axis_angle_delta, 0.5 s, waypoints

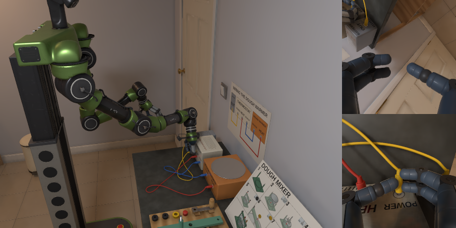R 615 20 892, -2 11 -99, -6 99 11, 2, tips 0 -9 126, 12 10 131, -12 10 130. L 470 274 1007, 59 -26 -76, -41 72 -56, 23, tips 0 20 129, 12 -20 131, -12 -20 130. Base. Camera 238 -1242 1808, 18 87 -45, 98 -21 -1

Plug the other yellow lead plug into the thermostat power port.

right position: 1.8 -0.1 0.5; rotation: 0.12 -0.98 0.18 0.7; gripper: 0.0; thumb: 0.0 0.6 -0.4; index: 0.0 -0.9 -0.6; middle: 0.0 -0.8 -0.5
left position: 0.0 0.0 0.0; rotation: 0.21 0.98 -0.01 0.1; gripper: 2.3; thumb: 0.0 0.0 -0.1; index: 0.0 -0.1 0.0; middle: 0.0 0.0 0.0
base: 0.0 0.0 0.0
